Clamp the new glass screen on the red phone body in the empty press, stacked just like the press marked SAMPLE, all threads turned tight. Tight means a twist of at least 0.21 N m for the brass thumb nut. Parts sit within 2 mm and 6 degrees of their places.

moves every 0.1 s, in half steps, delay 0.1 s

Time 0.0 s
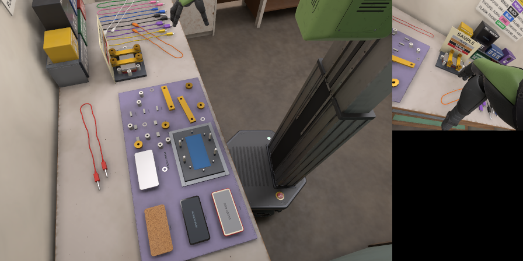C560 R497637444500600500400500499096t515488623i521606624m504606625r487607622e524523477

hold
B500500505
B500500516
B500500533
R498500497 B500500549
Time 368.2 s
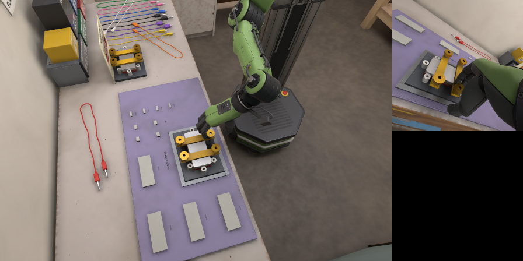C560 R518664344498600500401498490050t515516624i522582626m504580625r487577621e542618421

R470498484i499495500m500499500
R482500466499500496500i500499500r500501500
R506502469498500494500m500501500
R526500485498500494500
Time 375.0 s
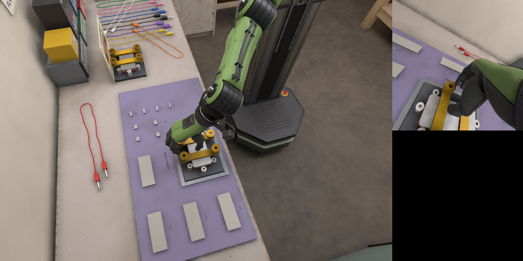C560 R496662329504600496401503489046t515516624i520577626m504577625r489584622e544602403

R497504553511504512500r499493499
R496502554511504512500r499493499
R489500544508504509500m499493500r500499500
R475500517504502502500m500496500
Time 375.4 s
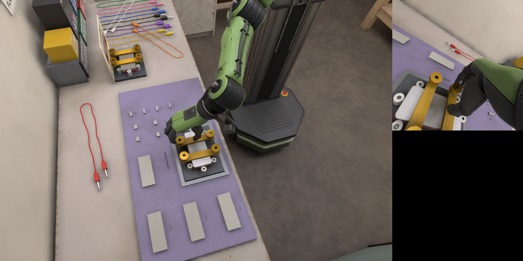C560 R494663338495600503401495491049t515516624i521582626m504579625r487576621e540607411

R468498481498500494500i500495499m500499500
R483494439485498486500i500499500m500501500r500501500
R510494418476496483500
R533496441484498487500i500501500
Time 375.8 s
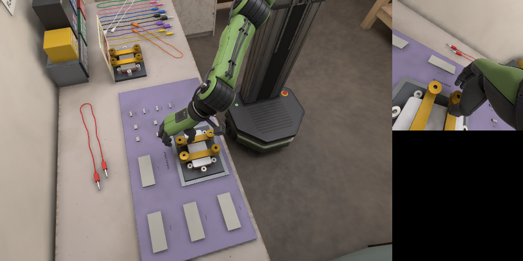C560 R490663332501600497400501490046t515516624i521577625m504577625r487578621e541603406

R541498482497500495500
R526500516507500503500
R506504537510502508500
R497506548512502511500
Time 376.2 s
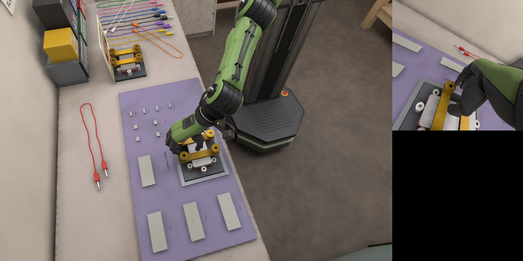C560 R496663329504600496401503489046t515516624i521577625m504577625r488583622e544602403

R499504552512502511500r499493500
R496502554511504512500r500494500
R489500544507504510500m499493499r500498500
R475500517504502502500i499495500r500501500
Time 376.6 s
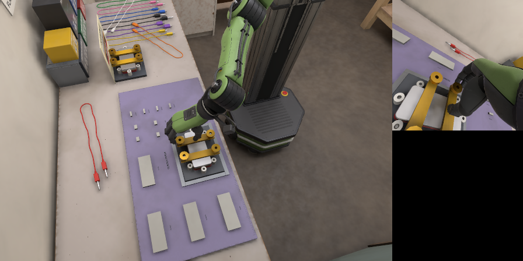C560 R494664338495600503401495491049t515516624i522582626m504579626r487577622e540607411

R468498481498500494500i499495500m500499500
R483494439485498486500i500499500
R510494418476496483500m500501500
R533494441484498487500
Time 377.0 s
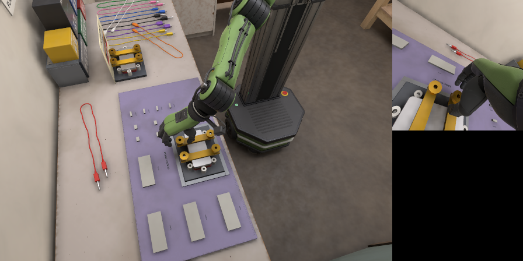C560 R490663332501600497400501490046t515516624i521577625m504577625r487578622e541603407

R541498482497500495500
R526502516507500503500
R506504537510502508500
R497506548512504511500r499495500
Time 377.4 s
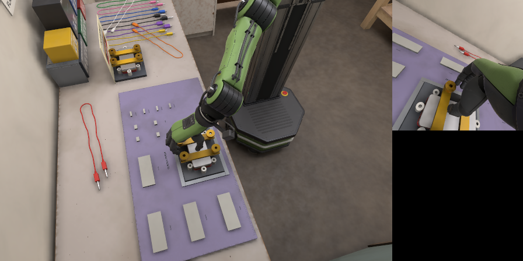C560 R496663329504600495401503489046t515516624i521577625m504578625r489584622e544602403

R498504550512504511500
R494502552511502512500r499493499
R489500544508502512500m499493499r500498500
R475500517504502502500r500501500
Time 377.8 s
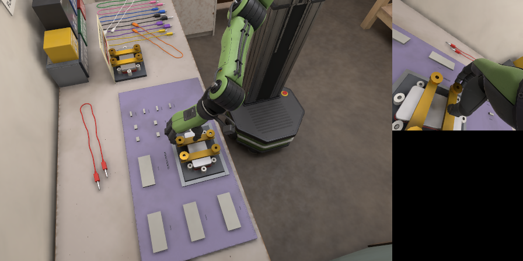C560 R494664338495600502401495490049t515516624i522582626m504579626r487576621e540607411

R468498481497502492500i499495500m500499500
R483494439485498486500i500499500
R511494420476496483500
R533494441484498487500
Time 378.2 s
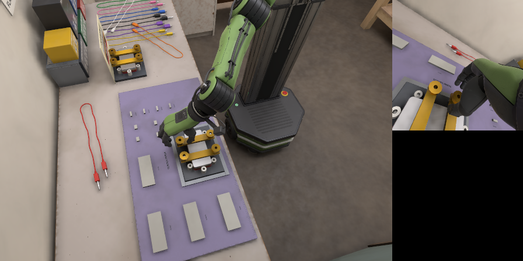C560 R490663332501600497400501490046t515516624i521577625m504577625r487578622e541603406

R541498482497500495500
R525502519508500504500
R506506537510500508500
R497506548511502509500r499495499
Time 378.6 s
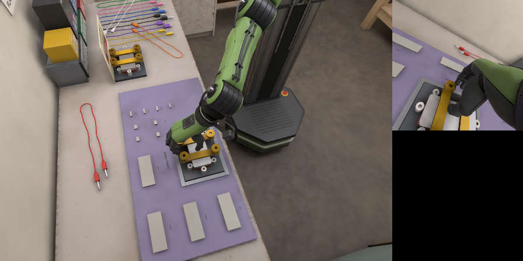C560 R496663329503600496401503489046t515516624i521577625m504577625r488584622e544602403

R498504550511504509500r499493499
R496502554511504512500r500493499
R490498546508504512500m499493499r500498500
R475500517504502502500m500496499r500501500
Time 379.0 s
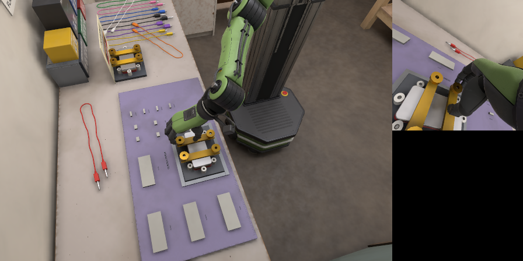C560 R494664338495600502401495491049t515516624i522582626m504578626r487576621e540607411

R466498479497500492500i499495500m500499500
R483496439485498486500i500499500m500501500
R510494418476496483500
R533494441484498487500
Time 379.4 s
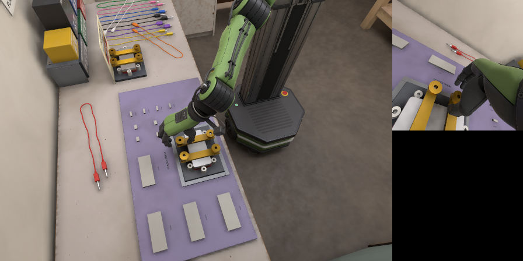C560 R490664332501600497400501490046t515516624i521577626m504577625r487578621e541603406

R541496482497500495500
R527502518508500504500
R506506537510500508500
R497508548512502511500r499495500
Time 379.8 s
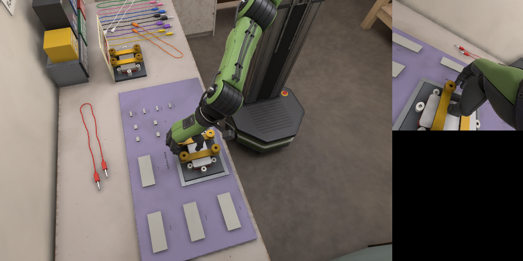C560 R496663329503600495401503489046t515516624i521577626m504577625r489584621e544602403

R496504551512504511500r499494500
R496502554511504512500r500494500
R490498546507504510500m499493499r500498500
R480500516504502502500r500499500
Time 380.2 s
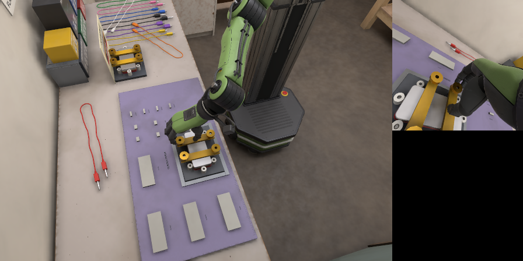C560 R494664338495600502401495491049t515516624i522582626m504579625r488577622e540607411

R472500488499500496500i498495499m500499500r500501500
R479498480498500494500i499499500
Rm500501500
hold
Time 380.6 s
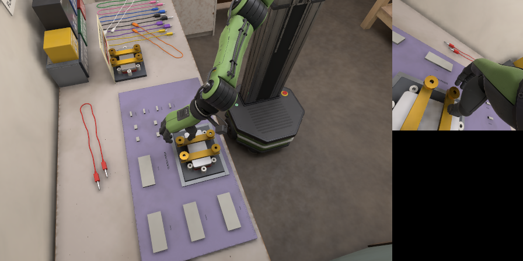C560 R490664337497600503400498491046t515516624i521577625m504577625r488578621e540605409

hold
hold
hold
R504498456487498492500
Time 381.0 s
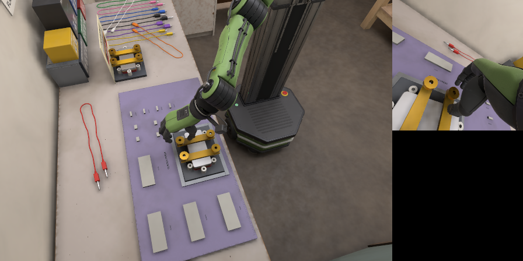C560 R490664338497600503400497491046t515516624i521577626m504577625r488578621e540605409

R513496423476496483500
R530496438483498485500
R540500480497500495500
R527502518508500504500
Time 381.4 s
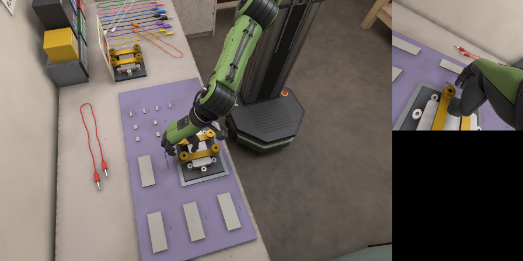C560 R494663326506600492401505490046t515516624i521577626m504577625r488578621e544599401

R507504539512502507500
R497508548513504508500
R498504550511504512500r498493499
R496502554511502512500r499493499
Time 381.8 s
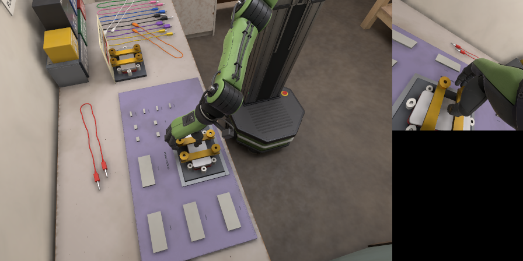C560 R495664333500600499400500490049t515516624i521577626m504583626r488580622e542604406

R488500547508502512500m500493499r500498500
R475500517504502502500r500500501
R468498481497500492500i500495499m500499500
R483496439485498486500i500499500r500501500
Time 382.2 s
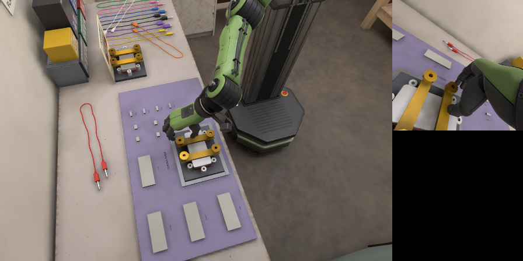C560 R491664339496600503400496491046t515516624i521578626m504577625r487577622e539608413

R510496418476496483500m500501500
R533494441484498487500
R541496482497500495500
R527500518507502503500
